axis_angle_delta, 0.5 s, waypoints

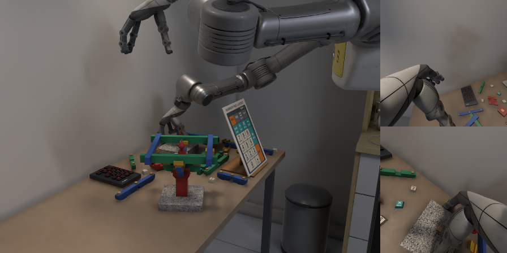R 677 -111 816, -23 6 -97, 94 -24 -24, 100, tips 9 -9 133, 25 106 137, 7 108 135, -11 43 72. L 644 209 1201, 0 0 -100, -100 0 0, 104, tips 9 10 133, 25 -112 135, 6 -113 135, -11 -113 131. Base. Camera 266 1170 1288, 25 -92 -29, -97 -26 0

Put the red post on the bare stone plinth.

right position: 0.4 0.6 4.0; rotation: -0.01 -0.10 0.99 5.8; gripper: 7.6; thumb: 0.3 1.9 0.1; index: 0.0 0.5 -0.1; middle: 0.0 -1.9 0.0; ring: 0.0 0.0 0.0
left position: 0.0 0.0 0.0; rotation: 0.54 -0.84 0.05 0.1
base: 0.0 0.0 0.0
